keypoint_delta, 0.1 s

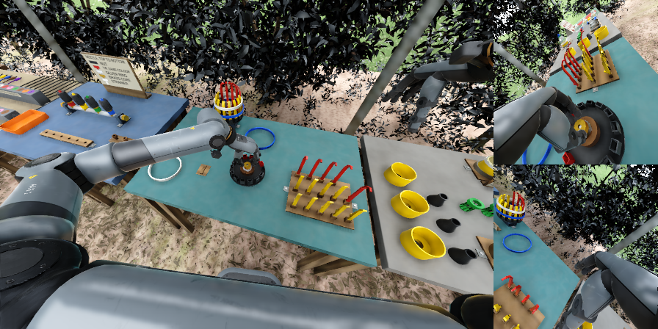R 377 237 346, 0 100 0, 11 0 99, 96, tips 17 -13 122, 29 106 123, 6 107 125, -18 107 121. L 0 503 395, 1 100 1, -98 1 -18, 24, tips 19 -29 123, 26 -70 125, 6 -69 124, -14 -42 57. Base. Camera 617, 0 79 61, 100 0 0

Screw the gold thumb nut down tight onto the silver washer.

R500500500t500500500 L515484489490500499508500502t498506500i500497500m500496500r500501503 B500500500
